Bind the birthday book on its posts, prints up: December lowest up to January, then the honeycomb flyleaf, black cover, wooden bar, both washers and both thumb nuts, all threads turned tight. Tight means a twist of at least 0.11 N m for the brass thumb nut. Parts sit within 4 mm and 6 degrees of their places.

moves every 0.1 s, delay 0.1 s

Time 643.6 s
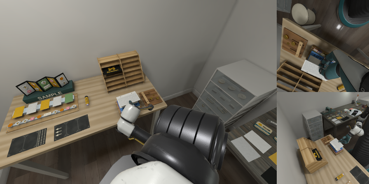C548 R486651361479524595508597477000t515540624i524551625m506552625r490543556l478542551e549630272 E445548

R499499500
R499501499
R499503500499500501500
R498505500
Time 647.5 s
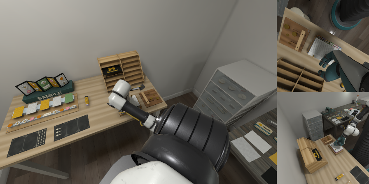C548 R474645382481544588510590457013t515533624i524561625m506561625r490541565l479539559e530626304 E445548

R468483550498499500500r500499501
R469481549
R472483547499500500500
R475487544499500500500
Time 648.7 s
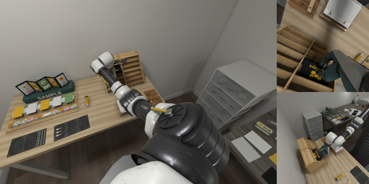C548 R451638425481547586510588454013t515533624i524561625m506561625r490540566l479539560e492603327 E445548

hold
hold
hold
hold
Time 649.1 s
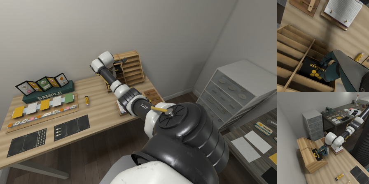C548 R451639425480547586510588454013t515533624i524561625m506561625r490540566l479539560e492603326 E445548

R501497498
hold
R501497497
hold
R501498498
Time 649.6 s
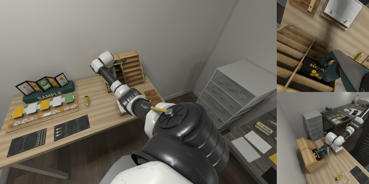C548 R451638425480547586510588454013t515533624i524561625m506561625r490540566l479539560e492603326 E445548

hold
Rt500503501i500495500m500495500
R500497499
R501496499t500504500i500494500m500495500
Rt500506500i500494500m500494500
R501496498501500499500t500506500i500494500m500494500
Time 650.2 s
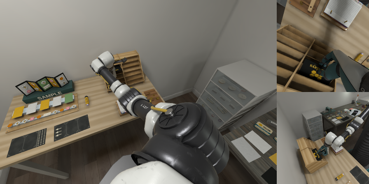C548 R451638425480547586510588454004t515536625i524555626m506556626r490540566l479539560e492603326 E445548

R501495497t500502500i500497500m500497500
R503494492502500500500t501506497i499497498m500498498l500500499
R507492484503500501500t502512495i498495497m499496496r500500497l501500498
R511492473505500501500t502516494i498494497m499494496l501500497
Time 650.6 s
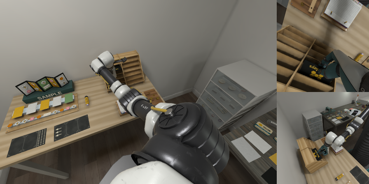C548 R452637423481546587510589456000t515538625i524553626m507553626r490540566l479539559e495607325 E445548

R516493462505500501500t502514495r500500497
R520496453504500501500r500500497l501500497
R523499448504500501500r500500497
R525503447504500501500i498494498r500500497l500500498
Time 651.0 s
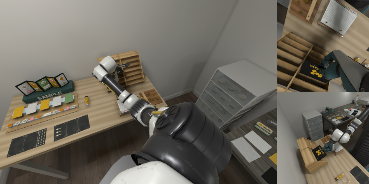C548 R459635406480539590509592462000t515539624i524552625m506553625r490540561l479539555e510619316 E445548

R529509449503500501500r500500497l500500498
R531514451503500501500
R532519453503500501500r500501498l500501498
R531521454504500500500
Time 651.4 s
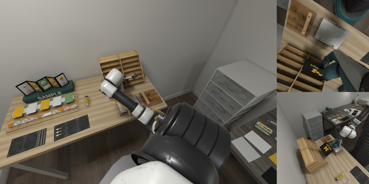C548 R470639389479536591508593465000t515539624i523552625m506553625r491540559l479539553e531627303 E445548

R529520455506500500500
R526520454507500500500r499501499l500501499
R522518457508500500500
R518516462507500499500
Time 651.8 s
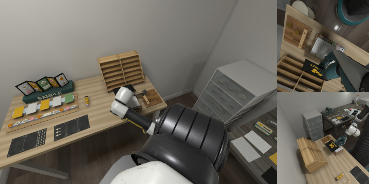C548 R481647372479528594507596473000t515539624i523552625m506553625r490541557l479540552e545630284 E445548

R513511470t501514495r500501499l500501499
R508506479
R503502490
hold
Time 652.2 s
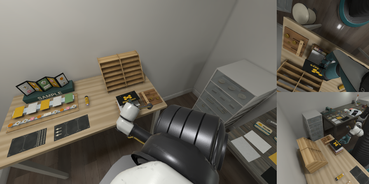C548 R486651361479524595508597477000t514539624i523552625m506553625r490542556l478541551e548630272 E445548

hold
hold
hold
R498500499
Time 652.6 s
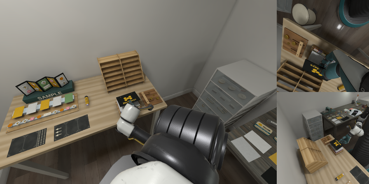C548 R486651361479524595508597477000t514539624i523552625m506553625r490542556l478542551e548630272 E445548

R497500500
hold
hold
hold
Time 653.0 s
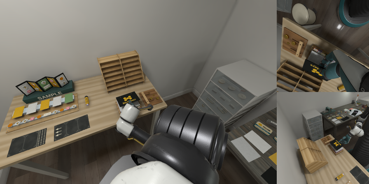C548 R486651361479524595508597477000t514539624i523552625m506553625r490542556l478542551e547631272 E445548

R498502499500501500500
R498505499
R498506499500502500500
R499506500
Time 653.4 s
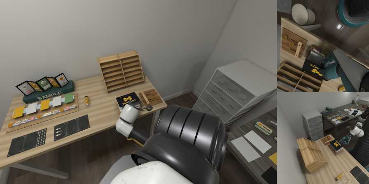C548 R485653361481524595508597477000t514539624i523552625m506553625r490542556l478542551e546631271 E445548

R498506500501501501500
R499506500
R499506499m500496498r500501499
R499504499499500499500
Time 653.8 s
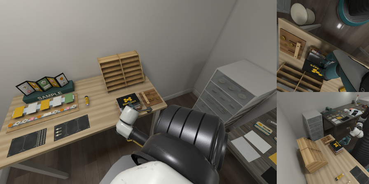C548 R485656361481523595507597478000t514539624i523552625m506553625r490542556l478542551e546631270 E445548

R498501500495500498500
R498498501491500496500
R498497503486500494500
R498496503484500493500
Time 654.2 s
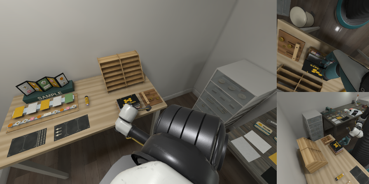C548 R485657362483534592511594467000t514539624i523552625m506553625r490543556l478542551e544631275 E445548

R498496502488500495500
hold
hold
hold
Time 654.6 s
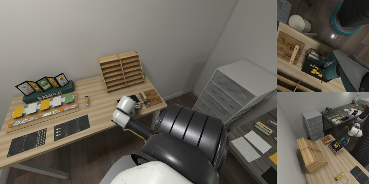C548 R485657362484545588515589458000t514539624i523553625m506553625r490543556l478542551e543631281 E445548

R499499499
hold
hold
R500499499
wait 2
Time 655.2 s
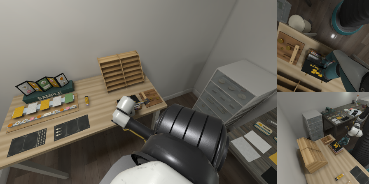C548 R485657362484545588515589458000t514539624i523553625m506553625r490543556l478542551e543631281 E445548

hold
R499498498t500507498i500497499m500498499
R500498497t499500500i500499500m500499500
R502498493t500498500i500502500m500502500
R504497489t500496500i500504500m500504500
R505489484t501495500i500509500m500507500r500499502l500499501
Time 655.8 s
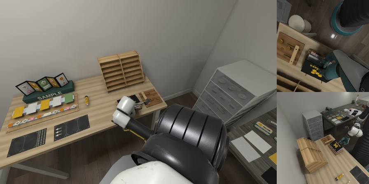C548 R486657360484545588515589458003t514537624i523555626m506555625r490543556l478542551e544631279 E445548

R505480484t501496500i500507500r500498506l501498505
R500471497t501498500i500504500r500499504l500499504
R494469512500501500500r500497504l501498504
R490475519499502501500r500499505l500499504
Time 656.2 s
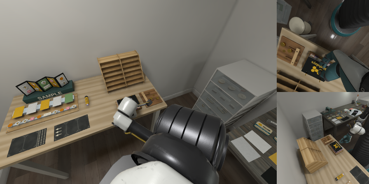C548 R487649358484544588515589458013t515533624i523561626m506561625r490541560l478540555e544631283 E445548

R491486517496504502500
R492493513493508503500l500501503
R493494510491511505500r500500502l501500502
R494494508489513506500r500500501
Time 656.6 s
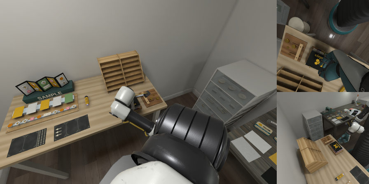C548 R485644364489550586509587451013t515533624i523561626m506561625r490540565l478539559e541628294 E445548

R495494508488514507500
R495495508487514507500
R496496508487515507500
R496496507487515507500
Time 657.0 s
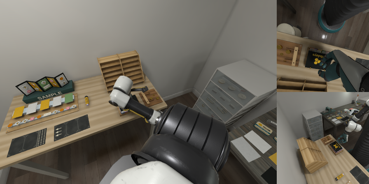C548 R483643367501564576488576436013t515533624i523561626m506561625r490540566l479539560e544621309 E445548

R495496506487514507500
R495496506487514507500
R495496507487514507500
R495497508487514507500
